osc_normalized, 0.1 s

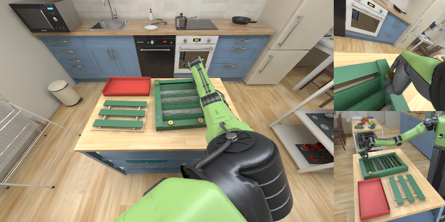R 552 -625 52, 0 0 -100, 20 -98 0, 11, tips 17 29 106, 18 65 108, 6 44 73, -10 41 65. Base. Head -35 52. Camera 111 -43 585, 51 -35 -79, -57 -82 0

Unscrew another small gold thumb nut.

[0.000, 0.000, 0.000, 0.000, 0.000, 0.000, 1.00, -0.006, 0.002, 0.002, 0.007, -0.003, -0.003, 0.000, 0.000, 0.000, 0.000, 0.000, 0.000, 0.000, 0.000, 0.000, 0.000, 0.000]
